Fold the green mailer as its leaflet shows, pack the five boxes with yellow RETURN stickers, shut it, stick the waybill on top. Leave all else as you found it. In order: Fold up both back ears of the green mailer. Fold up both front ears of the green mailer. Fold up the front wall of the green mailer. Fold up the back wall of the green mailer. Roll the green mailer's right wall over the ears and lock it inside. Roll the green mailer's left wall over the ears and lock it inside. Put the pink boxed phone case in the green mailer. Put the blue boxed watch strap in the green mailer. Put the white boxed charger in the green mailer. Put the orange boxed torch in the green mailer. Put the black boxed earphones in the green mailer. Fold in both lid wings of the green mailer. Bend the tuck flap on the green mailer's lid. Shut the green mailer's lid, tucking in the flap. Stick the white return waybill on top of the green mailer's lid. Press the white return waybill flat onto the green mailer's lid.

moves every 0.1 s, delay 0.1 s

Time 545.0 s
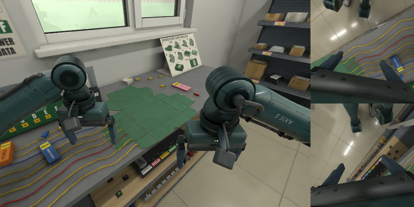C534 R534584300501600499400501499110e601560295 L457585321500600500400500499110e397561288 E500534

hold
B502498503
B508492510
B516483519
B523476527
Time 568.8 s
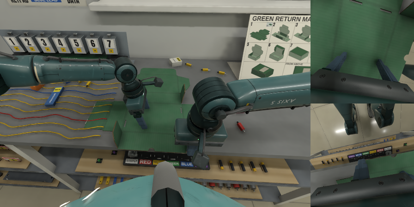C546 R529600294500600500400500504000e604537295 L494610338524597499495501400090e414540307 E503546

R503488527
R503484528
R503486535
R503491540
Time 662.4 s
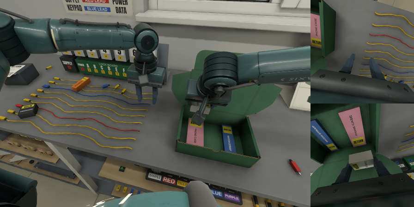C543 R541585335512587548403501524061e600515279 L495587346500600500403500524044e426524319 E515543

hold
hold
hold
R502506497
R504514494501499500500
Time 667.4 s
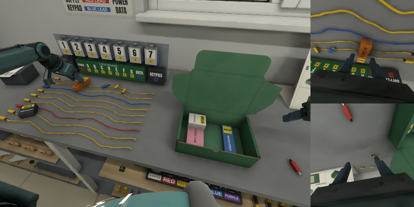C543 R613586319511586549403499523070e637529223 L404602400517587547406500535047e394541301 E515543

L502514507501499500500
L503514508
L502512506
L501508505
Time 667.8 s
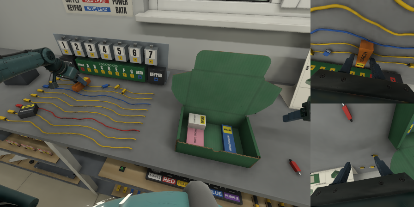C543 R613586319511586549403499523070e637529223 L405607403517586547406500534047e396544303 E515543

L501505503
L501503502
hold
L500500500
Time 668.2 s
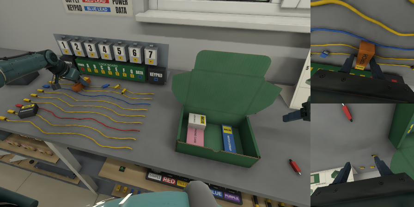C543 R613586319511586549403499523070e637529223 L405609404517586547406500534047e398545305 E515543

L500500500500500500475
L500500500
hold
hold
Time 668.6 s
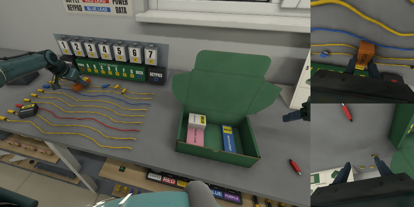C543 R613586319511586549403499523070e637529223 L405609404517586548406500534030e399545305 E515543

hold
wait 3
L500490500
L501480498
L510474490
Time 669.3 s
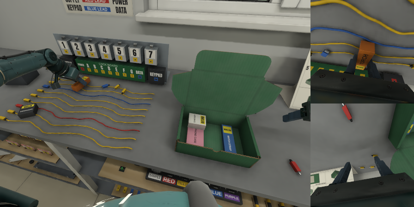C543 R613586318511586549403499523070e637529223 L405607404517586547406500534030e398545305 E515543

L521477480
Re500500500 L531481471499499500500e479484478
L537485466e481488478
L541488464499499499500e485490481
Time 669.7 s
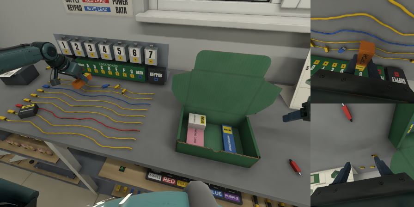C543 R613586319511586549403499523070e637529223 L415598395516587547405500533030e391539298 E515543

L541490464500499499500e488496485
L542491464e492497489
L542493465499499500500
L543493465
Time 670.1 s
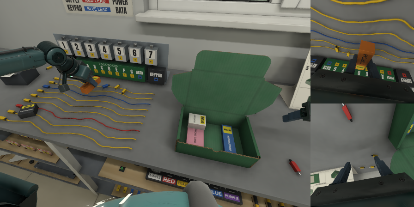C543 R613586319511586549403499523070e637529223 L432594381516586548405500531030e386536291 E515543

L544494466
L543494468
L545495468500499500500
L545496468e511493514
